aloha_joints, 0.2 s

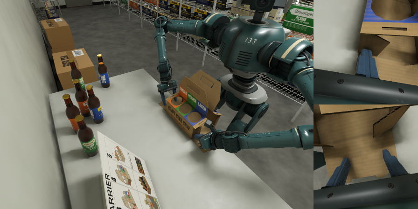R joints 89 57 -125 117 -92 37 -36, 353 -168 817, 0 42 -91, 100 0 0, 70. L joints 76 58 -112 102 -44 33 -87, 402 138 835, 1 -76 -64, -100 0 -1, 0. Torso joints 403. Base. Camera 855 501 1507, -39 -65 -65, -86 51 1
[1.328, 1.009, -1.956, 1.786, -0.764, 0.568, -1.511, 0.00, 1.552, 0.999, -2.174, 2.048, -1.598, 0.654, -0.632, 0.63, 0.403, 0.000, 0.000, 0.000]

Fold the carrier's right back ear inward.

[1.341, 0.963, -1.979, 1.813, -0.800, 0.512, -1.444, 0.00, 1.540, 0.991, -2.177, 2.036, -1.596, 0.647, -0.638, 0.64, 0.402, 0.000, 0.000, 0.000]
